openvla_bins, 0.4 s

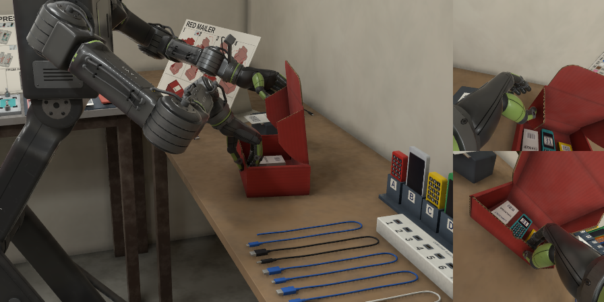R 43 38 1665, 1 93 35, 97 -9 22, 0, tips 15 42 122, 19 54 124, 5 53 124, -13 51 122, -28 53 109. L 145 -134 1794, 49 74 -46, -85 27 -46, 42, tips 14 -24 123, 21 -80 125, 4 -82 125, -12 -86 122, -28 -89 109. Base. Camera 1471, -1 -94 -35

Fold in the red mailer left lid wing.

128 128 128 128 128 128 0 128 128 128 128 128 128 128 128 128 128 128 128 128 128 128 133 133 115 132 154 138 158 128 130 128 128 132 128 128 132 128 128 132 128 129 134 128 128 128 128
